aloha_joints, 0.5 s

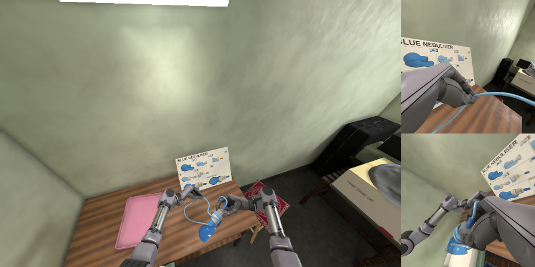R joints 36 4 49 82 -99 2, 507 -67 330, -69 72 -5, 71 66 -23, 27, tips 13 29 124, 23 71 125, 5 72 126, -12 43 56, -28 40 51. L joints 32 -2 45 68 -47 -26, 630 49 204, 0 -81 -59, -99 9 -13, 0, tips 15 -39 126, 21 -53 126, 5 -51 127, -11 -47 122, -28 -49 110. Torso joints 704. Base. Head 6 40. Camera 245 9 1028, 76 8 -64, 10 -99 0
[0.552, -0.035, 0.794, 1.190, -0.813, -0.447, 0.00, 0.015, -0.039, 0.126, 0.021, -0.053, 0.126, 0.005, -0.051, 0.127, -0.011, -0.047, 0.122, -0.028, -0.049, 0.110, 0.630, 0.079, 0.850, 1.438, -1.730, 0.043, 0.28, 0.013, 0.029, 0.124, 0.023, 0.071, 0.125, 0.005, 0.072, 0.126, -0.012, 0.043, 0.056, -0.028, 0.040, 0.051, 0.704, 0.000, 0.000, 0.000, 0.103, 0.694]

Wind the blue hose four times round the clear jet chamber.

[0.536, 0.000, 0.863, 1.509, -0.951, -0.345, 0.00, 0.017, -0.059, 0.118, 0.020, -0.043, 0.122, 0.005, -0.043, 0.123, -0.010, -0.047, 0.122, -0.029, -0.049, 0.110, 0.650, 0.075, 0.835, 1.928, -1.596, -0.181, 0.13, 0.021, 0.073, 0.101, 0.021, 0.048, 0.117, 0.005, 0.046, 0.115, -0.012, 0.043, 0.056, -0.028, 0.040, 0.051, 0.704, 0.000, 0.000, 0.000, 0.101, 0.694]
